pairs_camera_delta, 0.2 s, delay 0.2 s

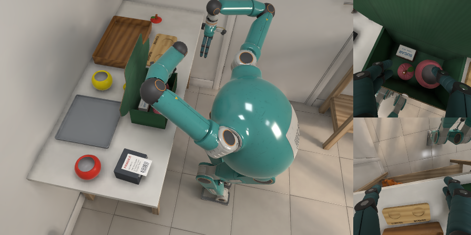R 167 -389 1499, -4 56 83, -34 77 -54, 126, tips 0 -75 146, 12 74 147, -12 74 147. L -99 -162 1334, -47 53 71, -10 -83 55, 82, tips 0 50 146, 12 -48 147, -12 -48 146. Base. Camera 1968, 3 -56 -82

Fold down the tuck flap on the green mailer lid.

R: position x=+0 y=+0 z=+0 | L: position x=+0 y=+0 z=+0 grip=+1 thumb thumb_x=+0 thumb_y=+0 thumb_z=+0 index index_x=+0 index_y=+0 index_z=+0 middle middle_x=+0 middle_y=+0 middle_z=+0 | base forward=-2 left=-55 turn_left=+4.6
